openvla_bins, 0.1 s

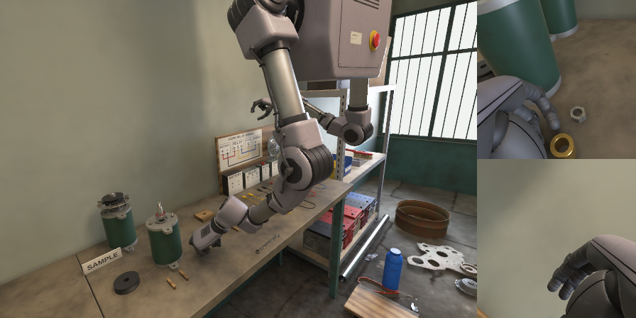R 95 -236 1218, -62 55 56, -60 -79 10, 36, tips 15 22 124, 23 73 126, 5 73 125, -11 40 66, -27 38 59. L -113 322 832, 6 81 59, 99 -14 10, 19, tips 16 -23 108, 23 -70 110, 5 -43 74, -11 -40 66, -27 -38 59. Base. Camera 556, -6 -96 -29

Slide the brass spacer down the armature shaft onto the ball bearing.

128 128 128 128 128 128 96 128 128 128 128 128 128 128 128 128 128 128 128 128 128 128 127 130 128 128 128 128 51 128 128 128 128 128 128 128 128 128 128 128 128 128 128 128 128 128 128
